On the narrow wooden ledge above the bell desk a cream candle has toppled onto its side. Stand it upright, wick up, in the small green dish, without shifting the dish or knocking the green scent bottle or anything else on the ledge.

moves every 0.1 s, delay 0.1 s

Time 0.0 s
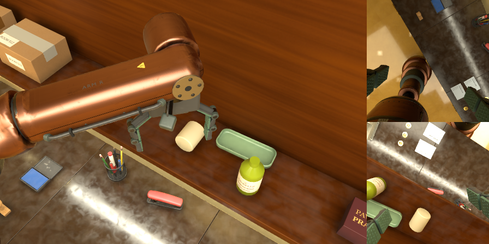C551 R496652358500600500402500480138e420603314 L365652347500600500598500520138e297610294

hold
R500502502500495500500
R501505506500488500500
R502508509500481499500
R503509510500479499500
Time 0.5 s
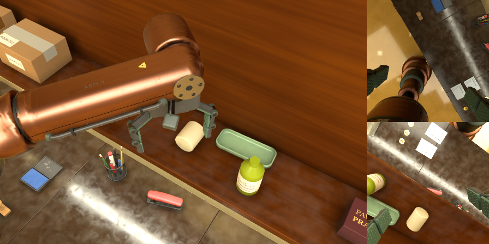C551 R496653360500600500404500471138e421603314 L365652348500600500598500520138e297610294

R503509511500478499500
R503509511500478499500
R503509510500478499500e508497499
R503509510500479500500
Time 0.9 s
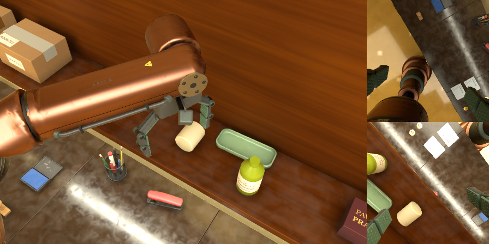C551 R497656364501600500416501446138e423603314 L365652348500600500598500520138e297610294

R503509510500479500500
R503509510500479499500
R503510511500478499500
R502509511500478499500 L499499499
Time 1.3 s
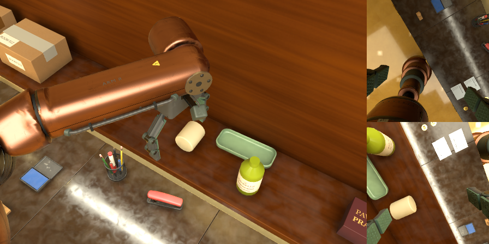C551 R499660368502600500434501425138e426602314 L365652348500600500598500520138e297610294

R502509511500478500500
R503509510501479499500
R503509510501479499500e508498499 L500500499
R503509510500479499500e509498498
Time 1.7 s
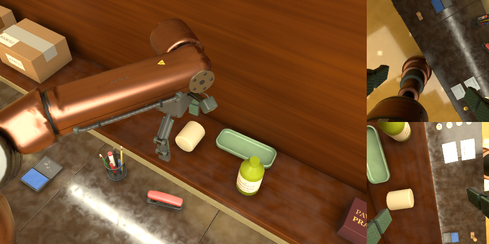C551 R499664372502600500457501410138e429603315 L365652347500600500598500520138e297610294

R502508511500478499500
R502509511500478499500
R503509510500479500500
R502509510500479500500
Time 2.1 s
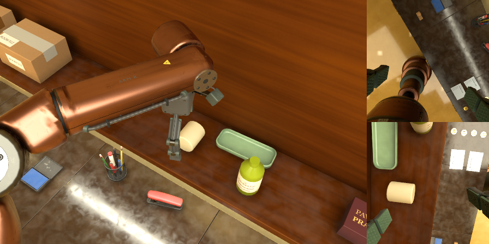C551 R500667376503600501484501401138e432602314 L365652347500600500598500520138e297610294

R503509510500479500500
R503509511501478499500
R503509511501478499500
R502509511500478499500
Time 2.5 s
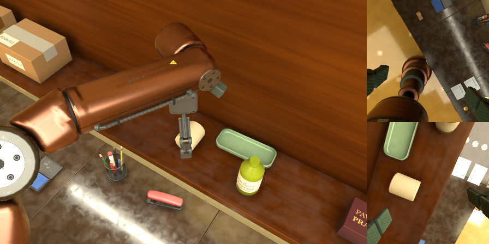C551 R502670380503600502511501401138e436603315 L365652347500600500598500520138e297610294

R502509510500479499500
R502509510500479499500
R503509510500479500500e513502499
R503509510500478500500
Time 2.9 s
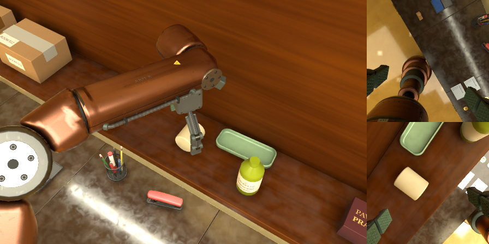C551 R502674384504600502538501407138e439605316 L365652347500600500598500520138e297610294

R503509511500478500500
R503509511501478499500
R503509511501479499500
R502508510501479499500e505509507
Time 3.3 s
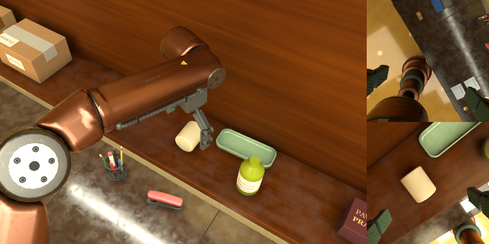C551 R504678388503600503562501421138e444607317 L365652347500600500598500520138e297610294

R502509510500479499500e505512508
R502509510500479499500e505513510
R502507509500483500500e505510506
Re502506504
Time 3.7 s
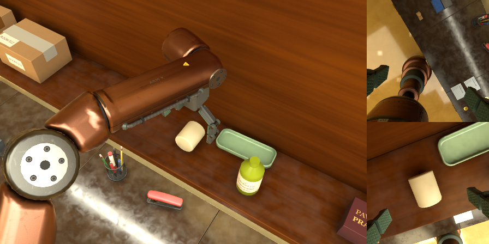C551 R504681392503600504581500441138e447610319 L365652347500600500598500520138e297610294

hold
hold
hold
hold
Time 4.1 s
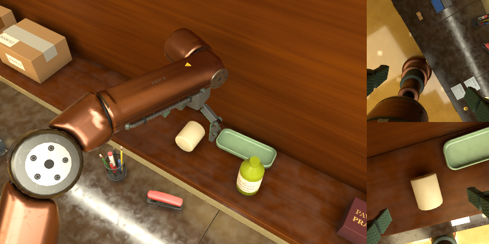C551 R505681393503600504583500445138e447612320 L365652347500600500598500520138e297609294

hold
hold
R499500499
hold
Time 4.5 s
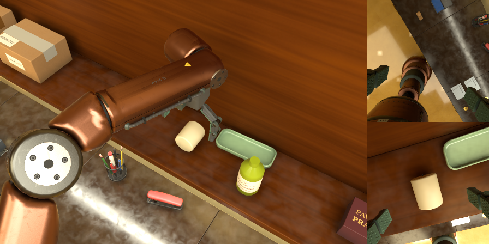C551 R505681393503600504583500445138e447612320 L365652348500600500598500520138e297609294

hold
hold
hold
R504512506500500500460
R508524511501499499460e504523514
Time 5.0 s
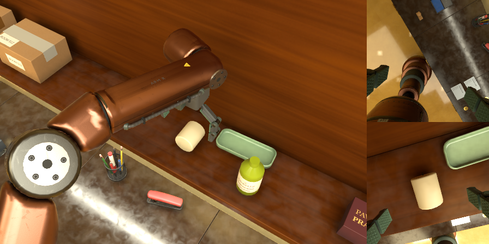C551 R504682393503600504583500445138e447612320 L365652347500600500598500520138e297609294

R510531513500499499460e506529515
R509528512501499499460e504524513
R506521509501500500460e506516507
R504516504501501500466e505510504
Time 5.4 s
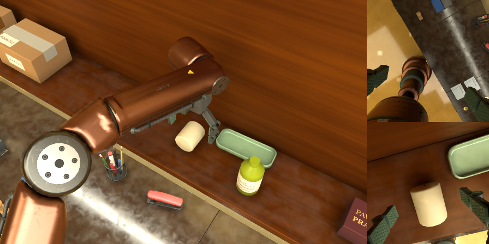C551 R507691397503600504584500446114e449620324 L365652348500600500598500520138e297610294

R501508501e503505502
hold
hold
R500500500500499500469
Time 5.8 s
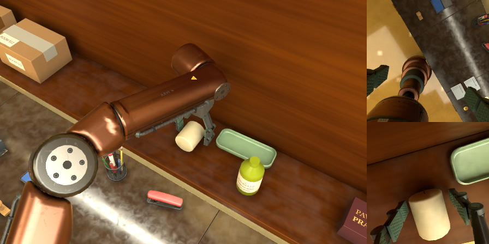C551 R508695398503600505583500445080e450623325 L365652347500600500598500520138e297610294

hold
R500499499500500500500
hold
hold
